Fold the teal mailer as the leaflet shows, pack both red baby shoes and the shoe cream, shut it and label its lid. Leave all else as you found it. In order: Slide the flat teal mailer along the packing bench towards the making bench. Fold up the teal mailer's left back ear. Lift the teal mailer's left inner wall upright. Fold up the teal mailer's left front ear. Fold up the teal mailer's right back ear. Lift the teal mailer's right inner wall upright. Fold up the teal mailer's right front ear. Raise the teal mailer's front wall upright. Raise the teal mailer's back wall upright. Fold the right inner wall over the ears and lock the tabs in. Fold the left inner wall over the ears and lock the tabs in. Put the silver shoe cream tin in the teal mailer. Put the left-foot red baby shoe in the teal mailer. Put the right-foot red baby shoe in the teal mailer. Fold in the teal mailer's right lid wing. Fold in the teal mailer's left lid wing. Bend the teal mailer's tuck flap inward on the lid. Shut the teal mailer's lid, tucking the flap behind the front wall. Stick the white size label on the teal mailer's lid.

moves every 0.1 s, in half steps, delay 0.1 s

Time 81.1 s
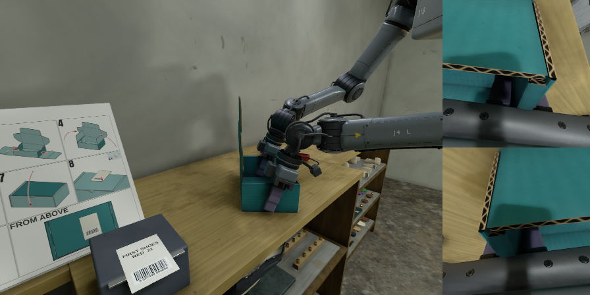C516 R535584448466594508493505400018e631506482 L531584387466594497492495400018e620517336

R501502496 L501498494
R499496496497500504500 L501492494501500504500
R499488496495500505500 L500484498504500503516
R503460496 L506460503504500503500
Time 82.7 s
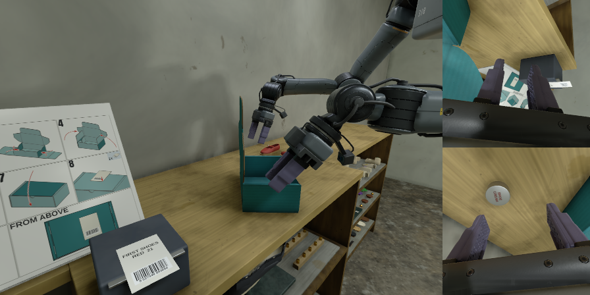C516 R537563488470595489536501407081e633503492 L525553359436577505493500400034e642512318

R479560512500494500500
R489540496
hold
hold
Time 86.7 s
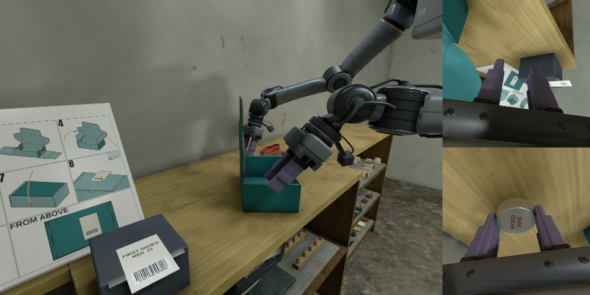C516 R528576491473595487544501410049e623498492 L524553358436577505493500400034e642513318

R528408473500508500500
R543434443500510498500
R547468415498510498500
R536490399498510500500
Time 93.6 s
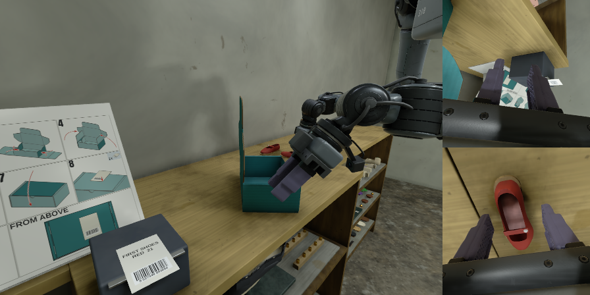C516 R591583497488598514427501431068e683513477 L525552348436577505493500400034e647511319

R500516500 L501500484
hold
L500500500
R500500500500500502495
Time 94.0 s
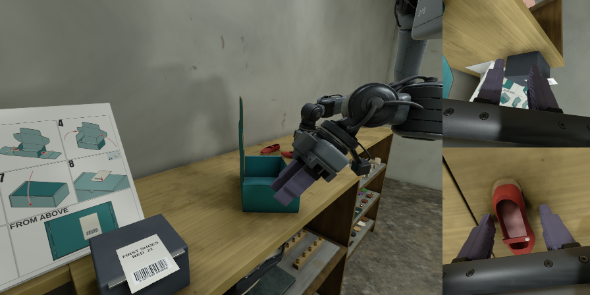C516 R591585497488598514428501431063e683512478 L525552346436577505493500400034e647511319

hold
R500500500500500500495
hold
R498500500500500500495
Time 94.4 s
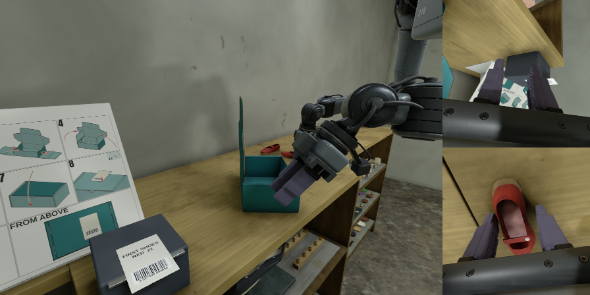C516 R591585497487598514428500431053e684512479 L525553346436577505493500400034e647511319

hold
R500500500500500500495
hold
R500500500500500500495
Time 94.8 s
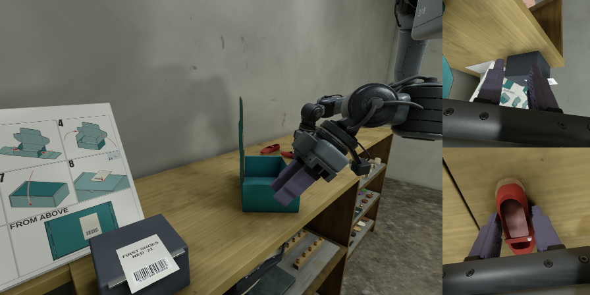C516 R591585497487598514428500431043e684512479 L525553346436577505493500400034e647511319

hold
R500498500500500500495
hold
R500500500
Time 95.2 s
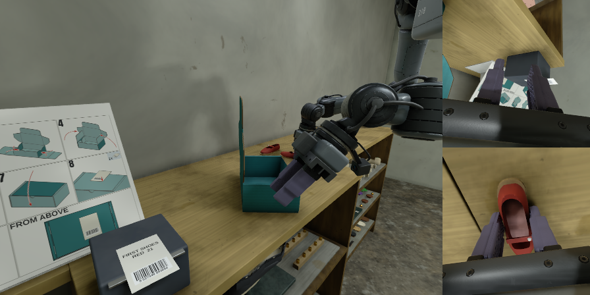C516 R591585497487598514428500431037e684512478 L525552346436577505493500400034e647511319

R500500500500500500495
hold
R500500502500500500505
R500494500
R498466500
R498432498500500500505
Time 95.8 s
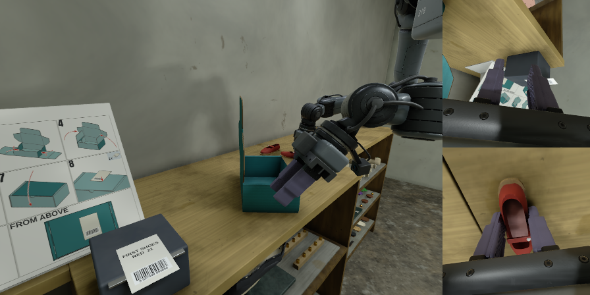C516 R591583497487598514428500431035e683513476 L525553346436577505493500400034e647511319

R499402494
R498390487500498498500
R484412456500496498500e444510398
R466442422500494498500e462504452
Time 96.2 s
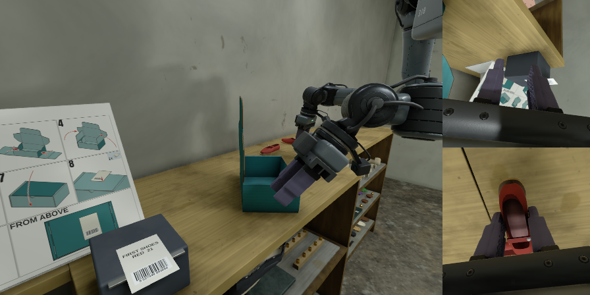C516 R590562494487598513428500430034e675516452 L525553346436577505493500400034e647511319

R451470403500494498500e478502500
R443492391500496500500e477502524
R442500387500496500500
R442500387498494500500
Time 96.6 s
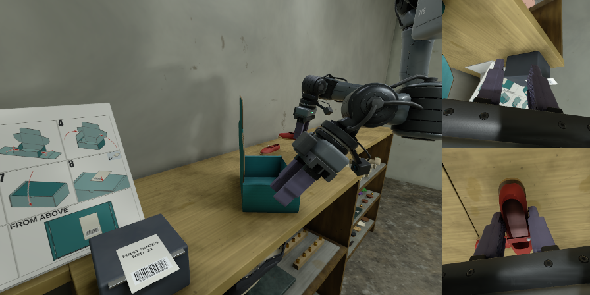C516 R581557475487598514431501428034e671517454 L525552346436577505493500400034e647511319

R442500387
R442500387498496502500
R444500389500494502500
R444500389
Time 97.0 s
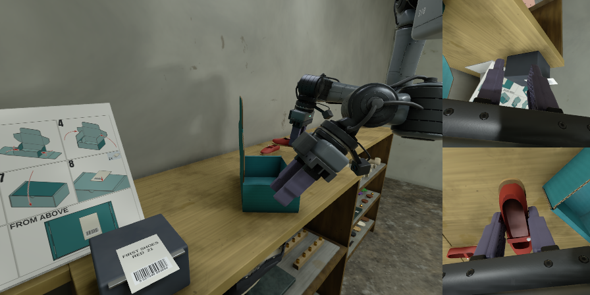C516 R567557447486598513434501425034e655517458 L525552346436577505493500400034e647511319

R444500389498496500500
R442500389498494500500
R437500392498494502500
R435498402
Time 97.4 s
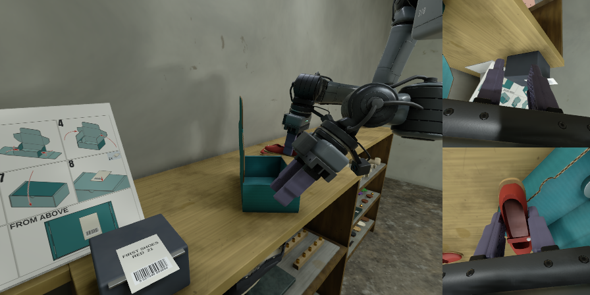C516 R556557425486598513436501423034e641514455 L525553346436577505493500400034e647511319

R448498433500498500500
R473500470
hold
hold
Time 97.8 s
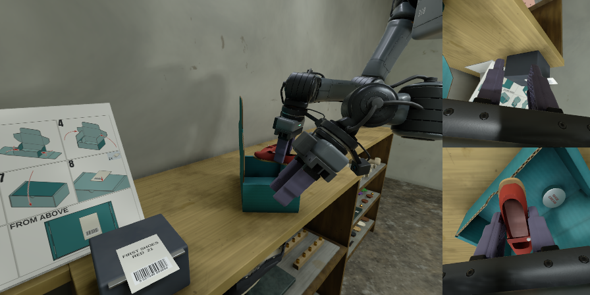C516 R545557411486598513437501422034e627508450 L525552346436577505493500400034e647511319

hold
hold
hold
hold
R502498502
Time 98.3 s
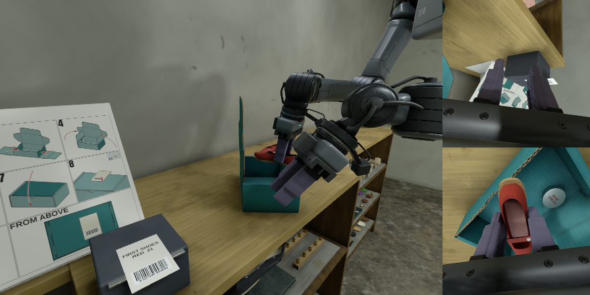C516 R545557411486598512438501422034e627508450 L525553346436577505493500400034e647511319

hold
hold
hold
R475514493500498502500
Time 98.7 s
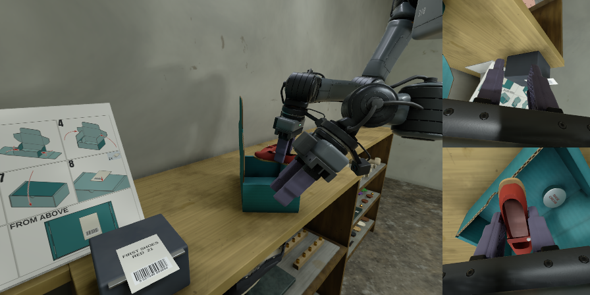C516 R545557411486598512438501422034e628508450 L525552346436577505493500400034e647511319

R452534485
R460556486
R481576492
R496588499
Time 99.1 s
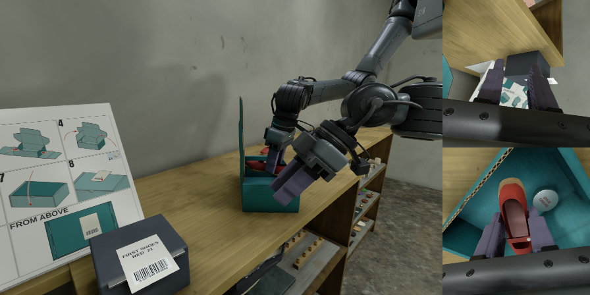C516 R538569408485598512438501421034e618503451 L525552346436577505493500400034e647511319

R500584502e477484502
R500564500e482486497
R500538500498498500510
R500518498498498500508
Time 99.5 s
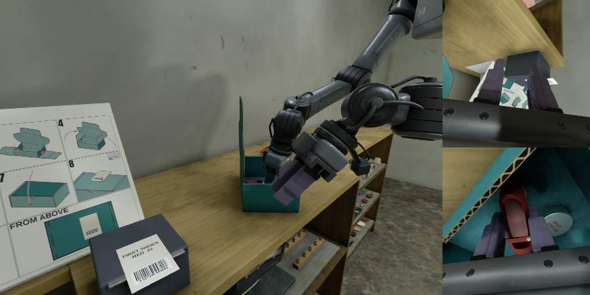C516 R538583409485598512438500421034e615500451 L525552346436577505493500400034e647511319

R500504500500500500500
hold
hold
hold
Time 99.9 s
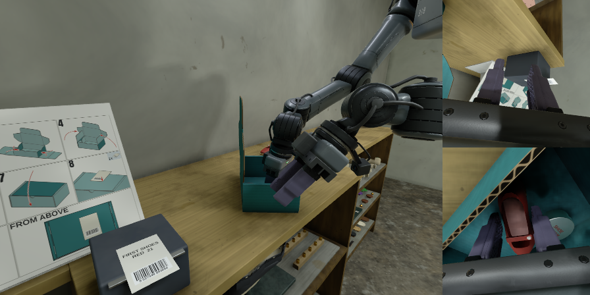C516 R538584409485598512439500421042e615500450 L525553346436577505493500400034e647511319

R502496500
R504466499
R509432498
R511402498
R513392507500504500526
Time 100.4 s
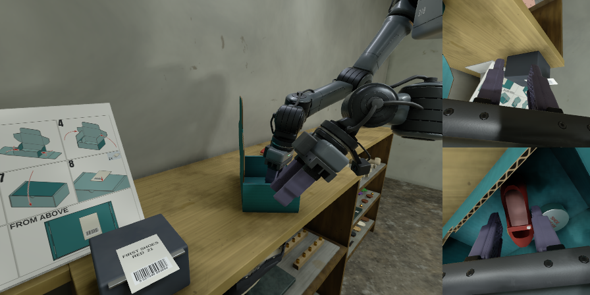C516 R539573408485598512439500421042e619504452 L525552346436577505493500400034e647511319

R518414544498518498500
R525448584496534497500
R527482613494548497500
R527502625494554497500
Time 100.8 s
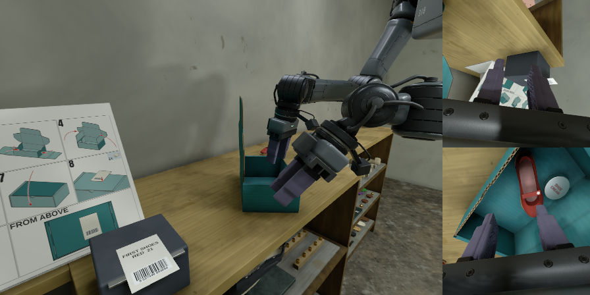C516 R543557421488599511425498433068e631510454 L525553346436577505493500400034e647511319

R528510628496554497500
R527510623498552498500
R526510621498552498500e528510522
R526510621498552498500
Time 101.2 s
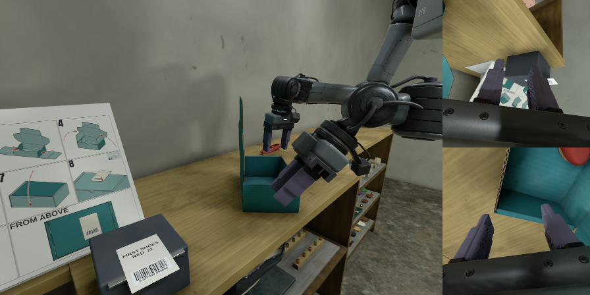C516 R549558445494599512407498464068e638513459 L525553346436577505493500400034e647511319

R526508621501552496500
R525508623501552496500
R524508621500552498500
R526510621502552498500
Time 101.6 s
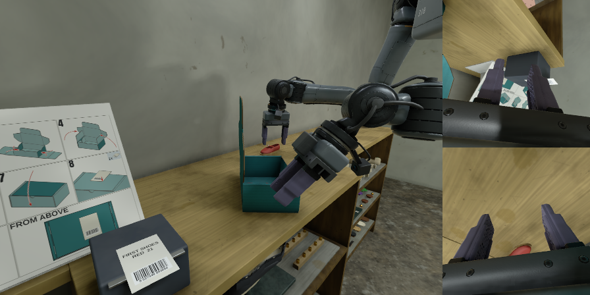C516 R555561476502599511400501509068e643514465 L525552346436577505493500400034e647511319

R526508621504552499500
R524508621504552499500
R525508623505552497500
R525510623505552497500
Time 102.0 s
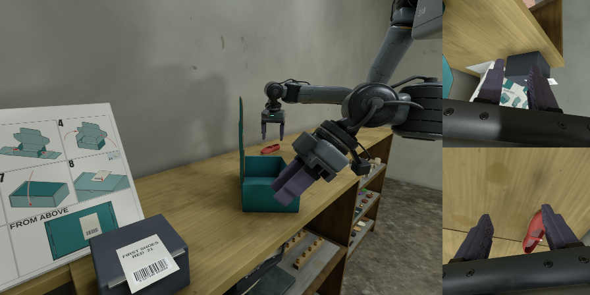C516 R560562500507599511410501544068e643513472 L525552346436577505493500400034e647511319

R526512621507552497500
R526520611509548498500
R519538571506528499500
R512552531502508500500
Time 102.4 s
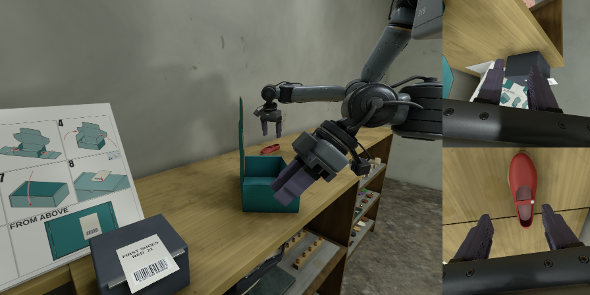C516 R566566526514598511434501575068e641510482 L525552346436577505493500400034e647511319

R507538505
R502512500
hold
hold
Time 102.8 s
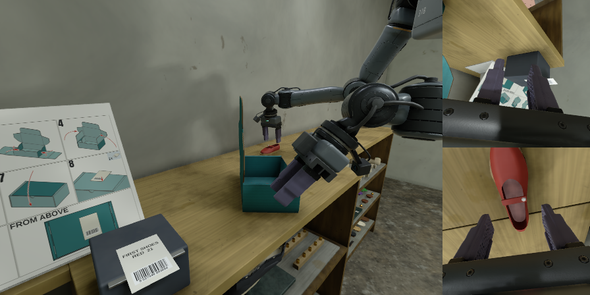C516 R568573530515598512437500578068e640509484 L525553346436577505493500400034e647511319

hold
hold
R505534505500498500500
R511564508
R513556509500498500500
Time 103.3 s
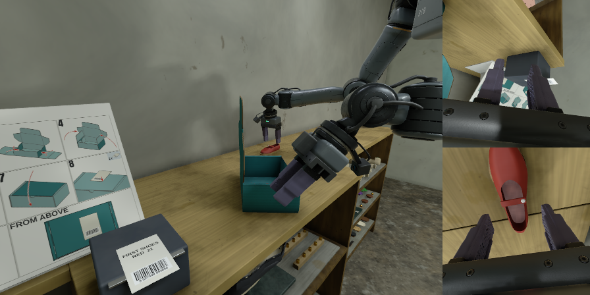C516 R568578531515598512436500577068e640509485 L525552346436577505493500400034e647511319

R507534507502496500495e500496512
R501516504
R500504500500500500500
hold
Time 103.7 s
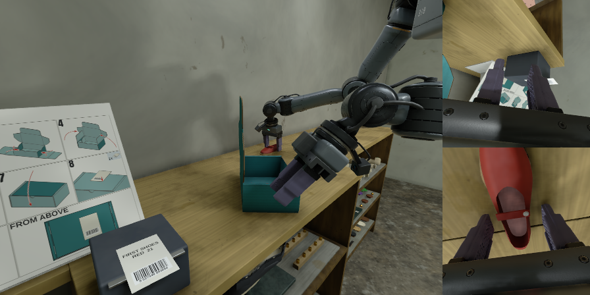C516 R570585532515598513435500576068e640508486 L525552346436577505493500400034e647511319

hold
R500500500500500500495
hold
R500500500500500500495
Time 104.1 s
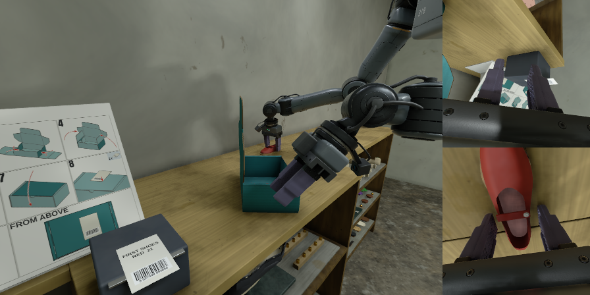C516 R570585532515598513435500576058e640508486 L525553346436577505493500400034e647511319

hold
R500500500500500500495
hold
R500500500500500500495
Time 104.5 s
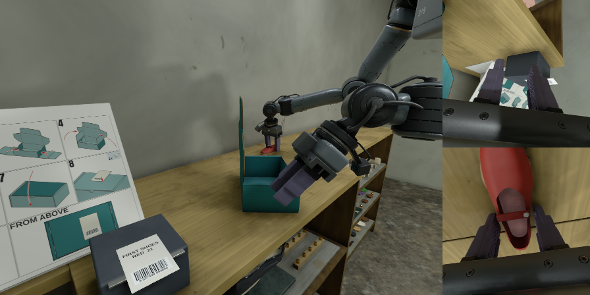C516 R570585532515598513435500576048e640508486 L525553346436577505493500400034e647511319

hold
R500500500500500500495
hold
R500500500500500500495
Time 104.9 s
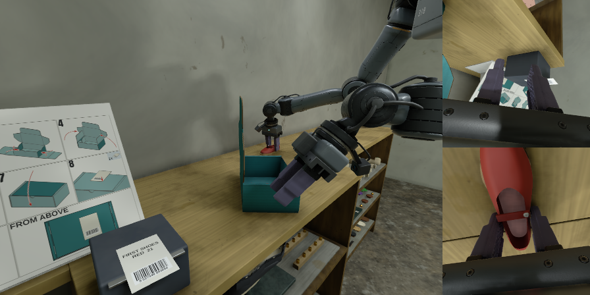C516 R570585532515598513435500576039e640508486 L525553346436577505493500400034e647511319

hold
hold
R500500500500500500495
hold
R500500500500500500505
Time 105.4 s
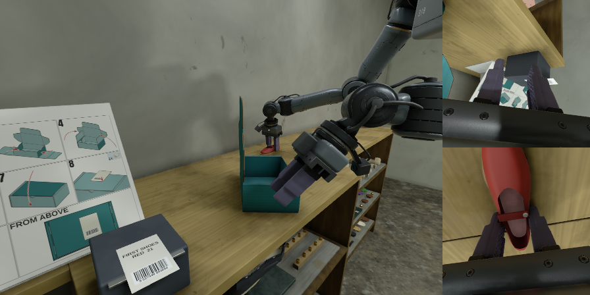C516 R570585532515598513435500576035e640508486 L525552346436577505493500400034e647511319

hold
R500494500500500500505
R500464500
R498430500500496500500
R495402495496480501500 L500500500
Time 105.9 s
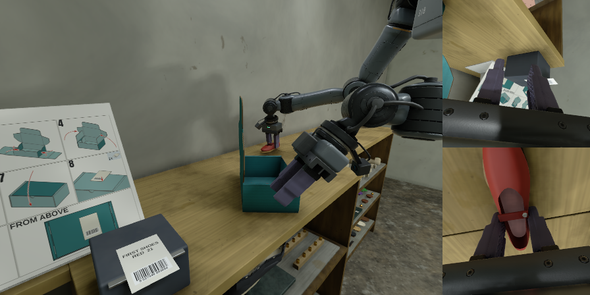C516 R570577532514598513434499575034e642509485 L525553346436577505493500400034e647511319

R493390484494460501500
R483410452494448501500
R474444414496444501500
R467476388496444501500
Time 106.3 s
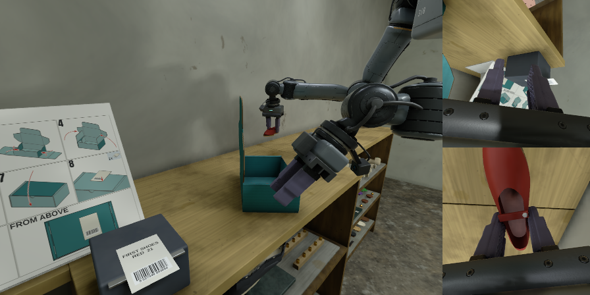C516 R567559525508599513414501552034e643511480 L525553346436577505493500400034e647511319

R464494379496446501500
R464500377498448502500e496508455
R464500377498450502500
R464500379498450502500
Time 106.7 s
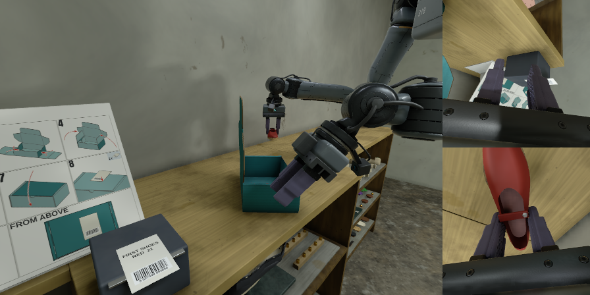C516 R559557498502599514401500513034e643513470 L525553346436577505493500400034e647511319

R464500379500450502500
R464500379502450502500
R464500379502450502500
R464500379502450502500
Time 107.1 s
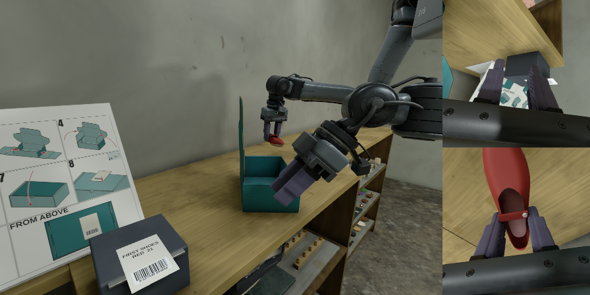C516 R550557467494599514405499469034e640513463 L525553346436577505493500400034e647511319

R464500381502452500500
R457500382504452501500
R452498389504454503500
R451498415504464503500
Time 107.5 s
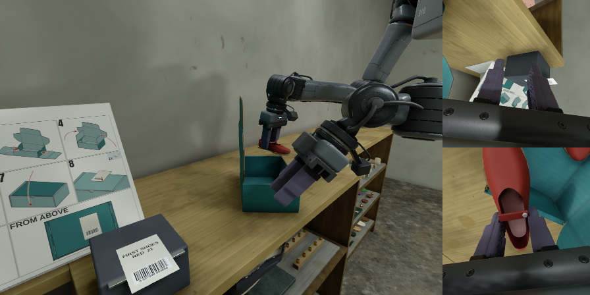C516 R542557444489598514420500440034e634511460 L525553346436577505493500400034e647511319

R454500444502476500500
R470500474500488500500
hold
R502500500
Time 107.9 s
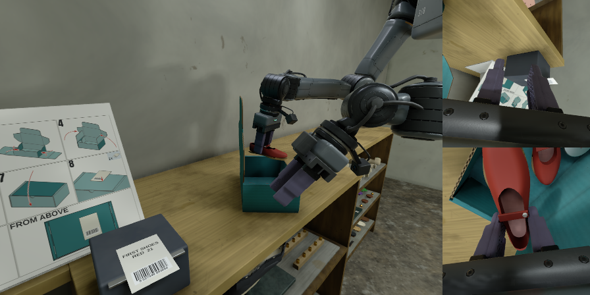C516 R534557433486598513431500428034e623506458 L525552346436577505493500400034e647511319

hold
R498504500
R488524500e480490508
R479548502e468482516
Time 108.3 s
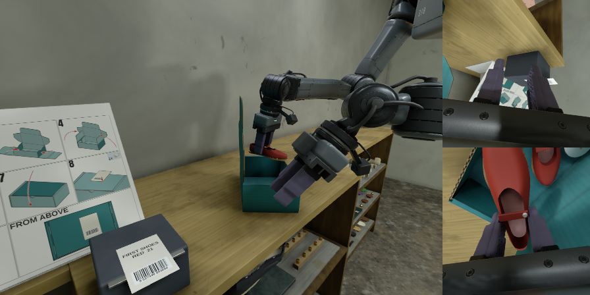C516 R534558433486598513430500428034e623506458 L525553346436577505493500400034e647511319

R483564503
R496574499
R502580498
R500576500
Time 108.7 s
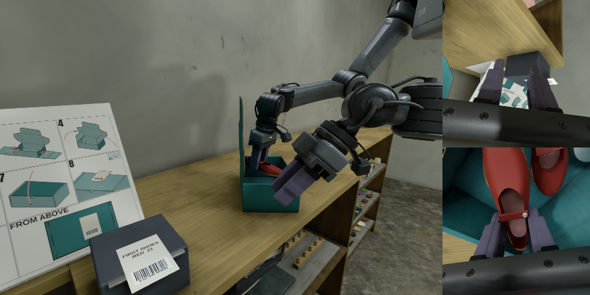C516 R531573433487598514430501428034e618503461 L525553346436577505493500400034e647511319

R500556502
R500534500500500502510
R500516500500500500508
hold
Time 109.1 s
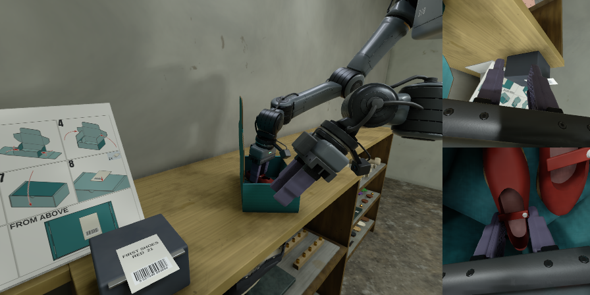C516 R531584433486598514430500428034e615501461 L525553346436577505493500400034e647511319

hold
hold
hold
hold
